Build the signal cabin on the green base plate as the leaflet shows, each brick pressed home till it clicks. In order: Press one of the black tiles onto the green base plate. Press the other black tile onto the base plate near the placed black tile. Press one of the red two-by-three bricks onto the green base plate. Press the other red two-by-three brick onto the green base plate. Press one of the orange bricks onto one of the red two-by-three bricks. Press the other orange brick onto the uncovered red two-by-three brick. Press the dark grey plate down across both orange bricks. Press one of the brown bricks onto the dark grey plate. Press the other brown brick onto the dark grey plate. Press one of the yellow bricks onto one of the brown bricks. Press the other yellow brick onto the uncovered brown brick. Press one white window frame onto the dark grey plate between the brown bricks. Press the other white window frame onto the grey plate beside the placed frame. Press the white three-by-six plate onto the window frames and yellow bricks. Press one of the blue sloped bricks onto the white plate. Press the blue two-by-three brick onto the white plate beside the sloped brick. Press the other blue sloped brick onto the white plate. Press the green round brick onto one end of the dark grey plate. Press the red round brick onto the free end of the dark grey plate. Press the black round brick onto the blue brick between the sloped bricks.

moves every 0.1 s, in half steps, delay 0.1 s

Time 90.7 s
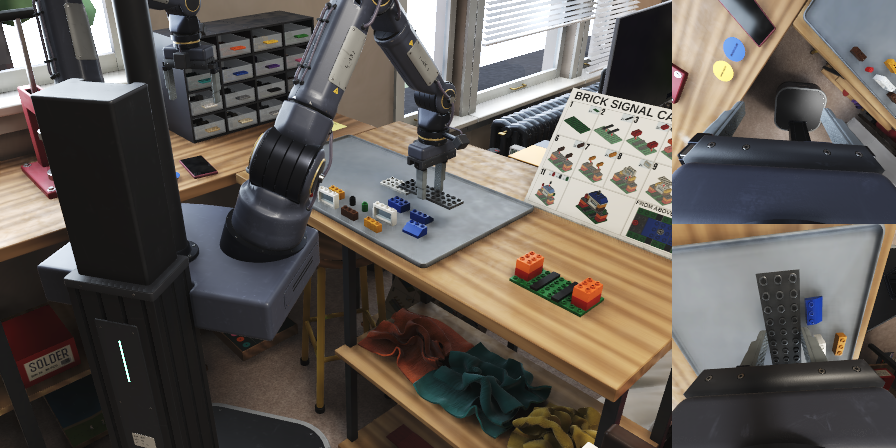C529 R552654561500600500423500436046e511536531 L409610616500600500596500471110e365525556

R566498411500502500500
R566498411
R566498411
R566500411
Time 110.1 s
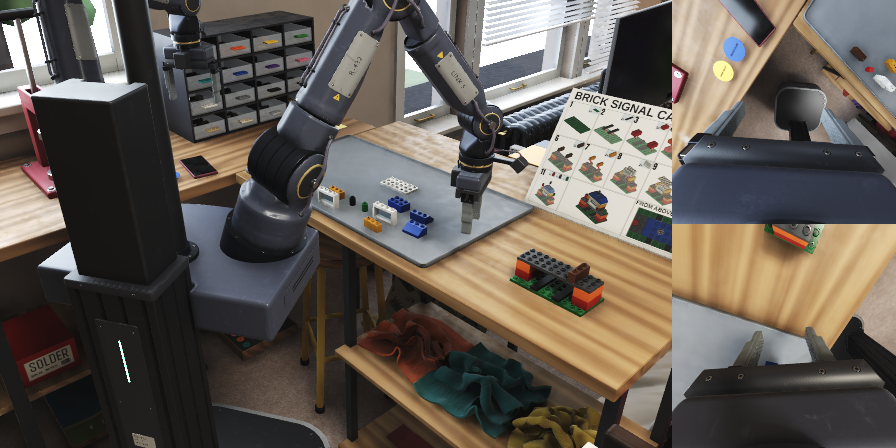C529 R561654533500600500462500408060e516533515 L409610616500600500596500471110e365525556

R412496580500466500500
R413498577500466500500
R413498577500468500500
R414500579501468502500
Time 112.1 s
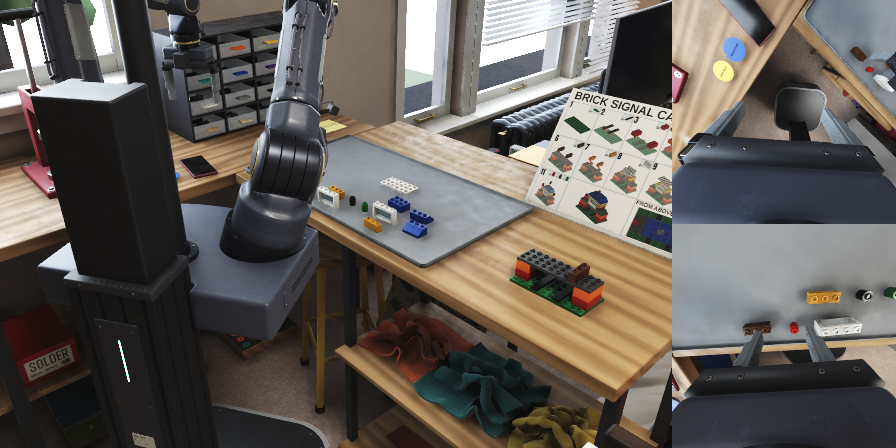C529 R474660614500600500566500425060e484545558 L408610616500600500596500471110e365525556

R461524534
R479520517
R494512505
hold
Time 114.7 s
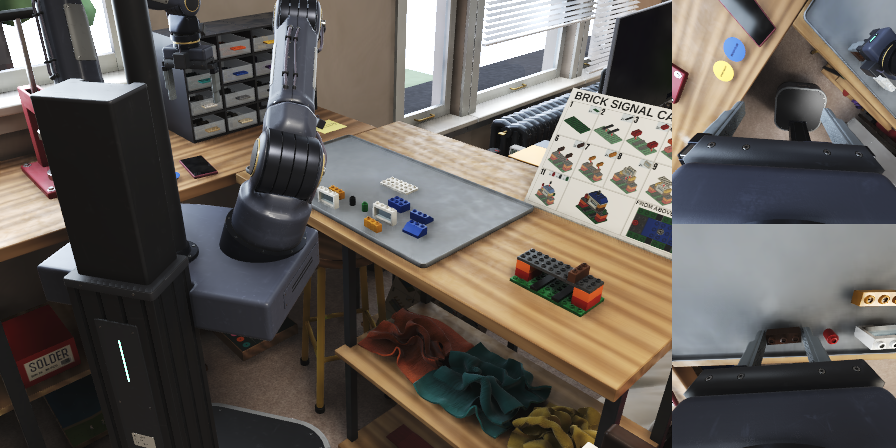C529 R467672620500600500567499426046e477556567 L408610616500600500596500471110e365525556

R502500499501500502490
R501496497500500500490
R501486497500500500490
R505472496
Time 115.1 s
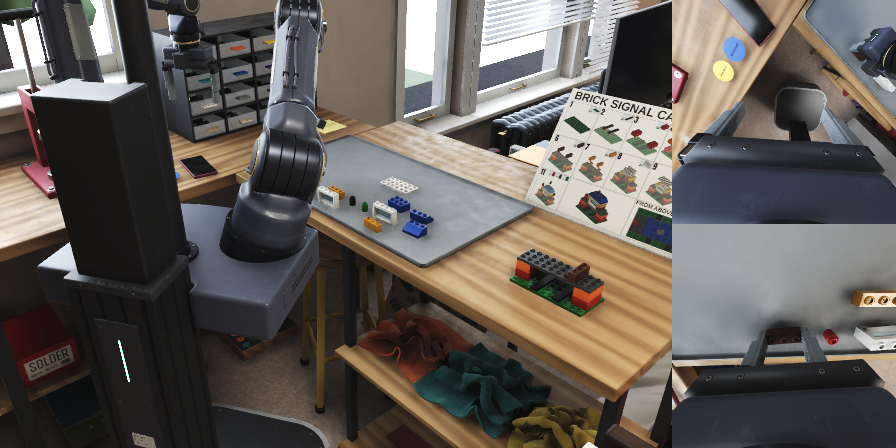C529 R467671620500600500567500426046e478555567 L408610616500600500596500471110e365525556

R520454482502502499500
R539442461500504500500
R559444443500512500500
R577454430500522500500
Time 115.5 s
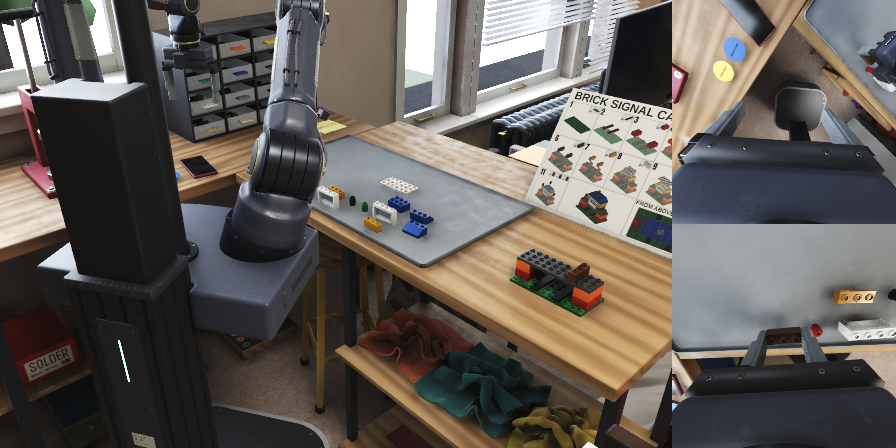C529 R471663617500600500566500425046e480549562 L408610616500600500596500471110e365525556

R582468425500530500500
R585474424498534501500
R586480421497536499500
R586482421499536498500
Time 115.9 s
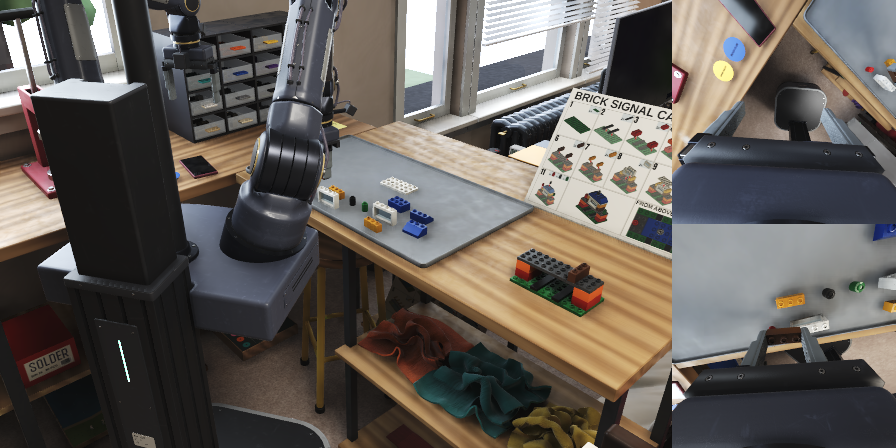C529 R487656602500600500551501414046e489538549 L408610616500600500596500471110e365525556

R583486423500536500500
R584488422500536500500
R588490420500536500500
R586490421499536498500
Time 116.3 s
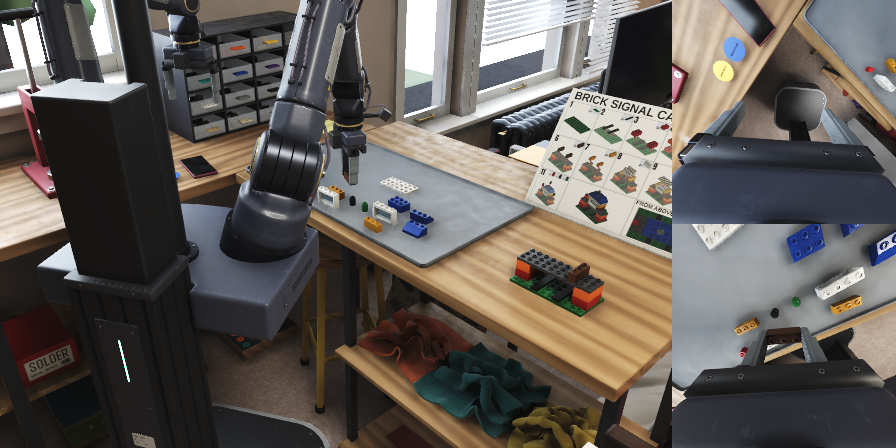C529 R505653586500600500527500404046e496533538 L408610616500600500596500471110e365525556

R586492421499536498500
R586494421500536500500
R584496422500536500500
R586496421500536500500
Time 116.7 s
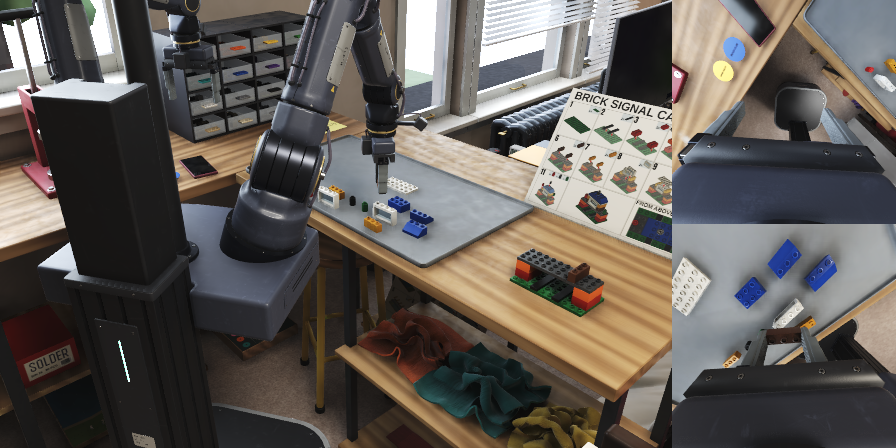C529 R523651570500600501501501400046e502530527 L408610616500600500596500471110e365525556

R584496422499534498500
R584498422499536498500
R583500423500536500500
R584500422500536500500
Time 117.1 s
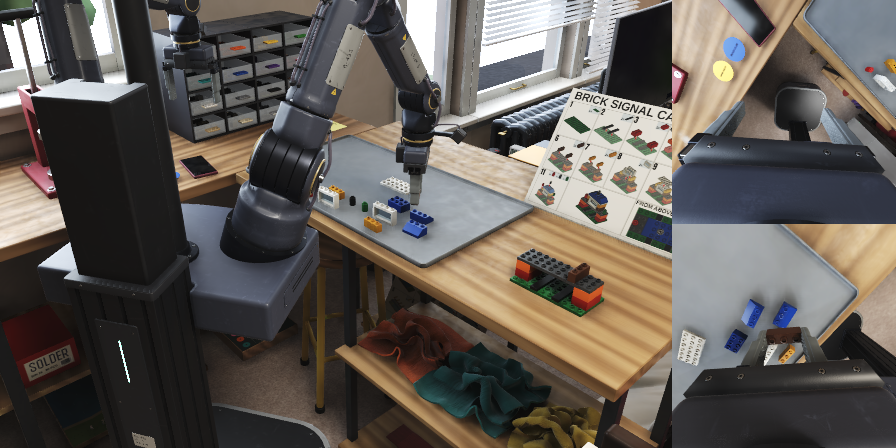C529 R543651551500600500472500404046e509530518 L409610616500600500596500471110e365525556

R586500421500536500500
R584500422500536500500
R583502423499534498500
R584504422499536498500
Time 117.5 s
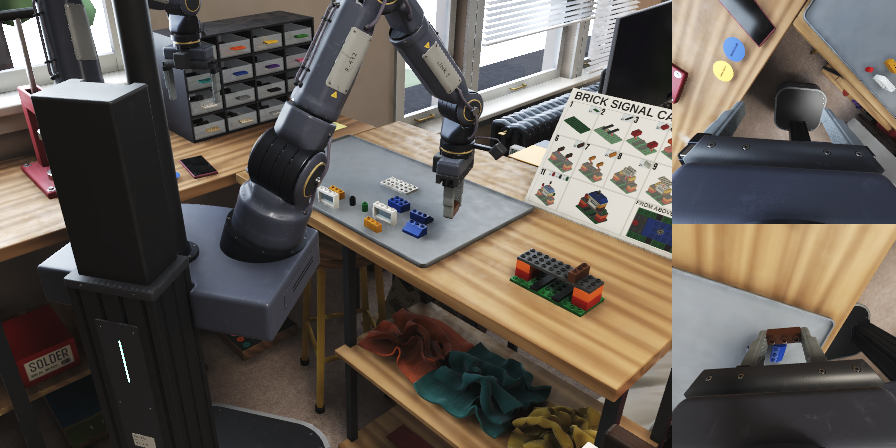C529 R559651537500600501451500413046e514532516 L409610616500600500596500471110e365525556

R584506422500536500500
R586506421500536500500
R584508422500530500500
R584510422499524498500
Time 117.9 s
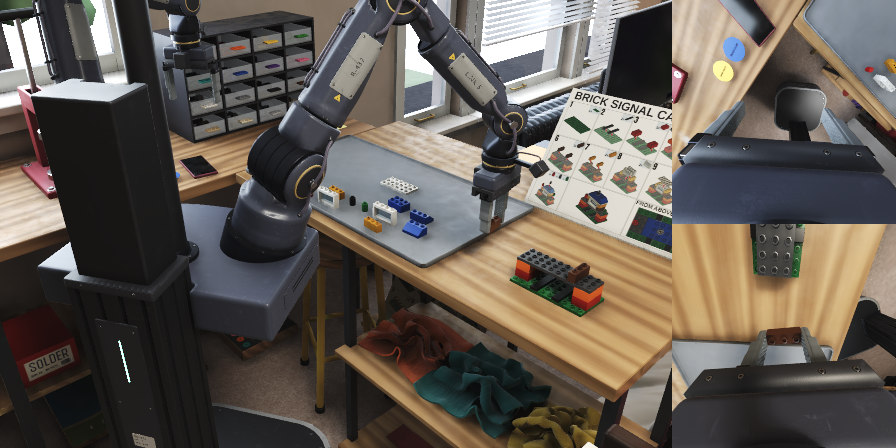C529 R577653521500600500430500428046e522537516 L409610616500600500596500471110e365525556

R574512431499516498500
R562514444
R542514462
R522512476
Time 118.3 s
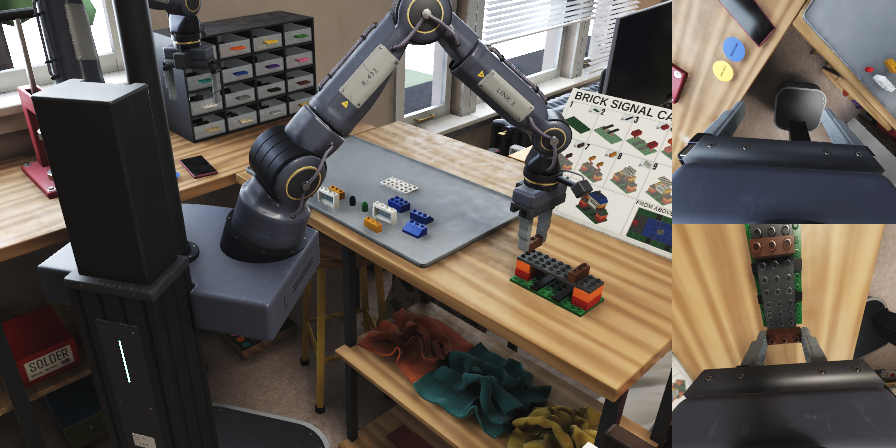C529 R594656506500600500422500438046e535548514 L409610616500600500596500471110e365525556

R508506489
hold
hold
hold
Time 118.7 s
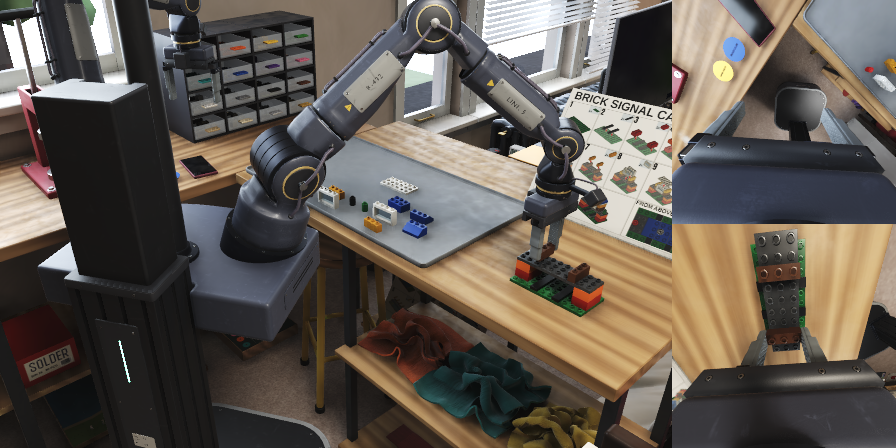C529 R596657504500600500422500438046e536549514 L409610616500600500596500471110e365525556

hold
hold
R496496500
hold
R496498500
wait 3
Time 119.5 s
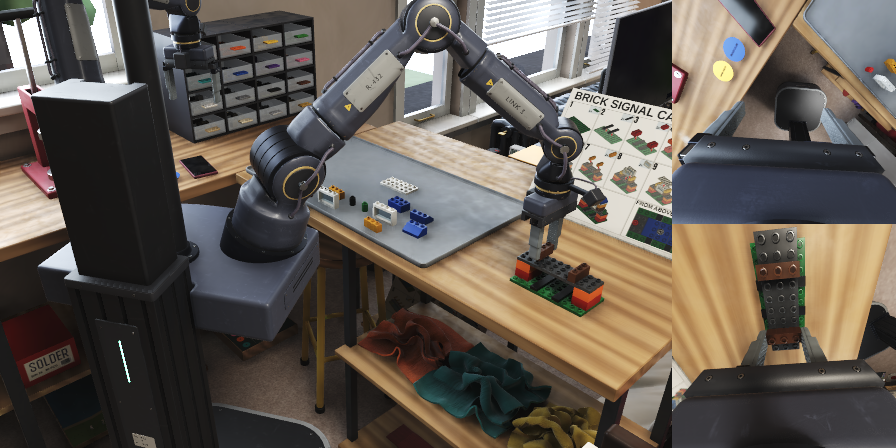C529 R595657504500600500422500438046e535549514 L409610616500600500596500471110e365525556

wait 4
R497498499500502500500
R497500499498502501500
R497502499
R497504499
R497502499499500498500
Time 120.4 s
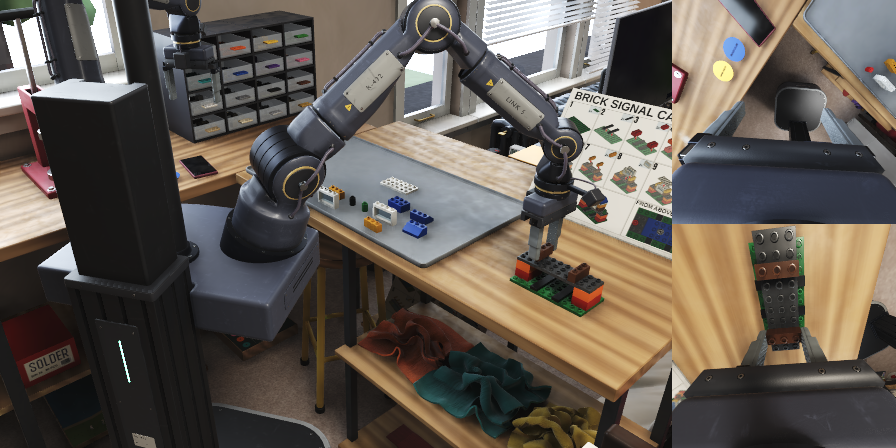C529 R595658504500600499421499438046e536549515 L409610616500600500596500471110e365525556

R497502499
R497502499
R497502499
R497506499
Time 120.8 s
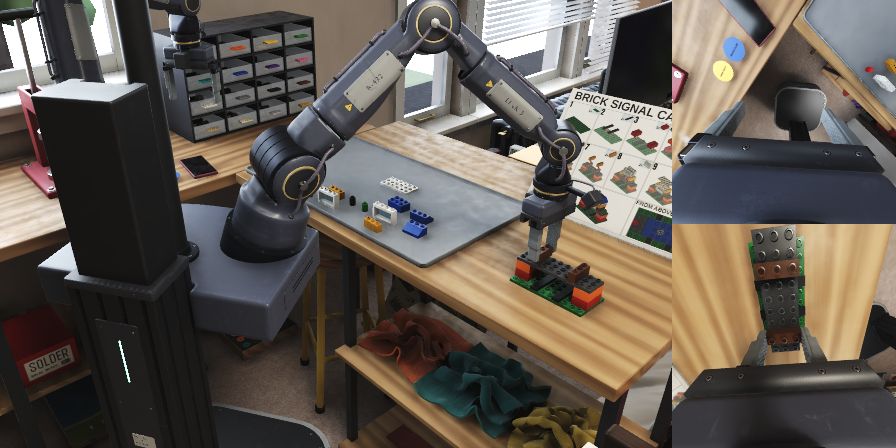C529 R595659504500600499421499438046e536550515 L409610616500600500596500471110e365525556

R499512498
R499516498
R499522498
hold
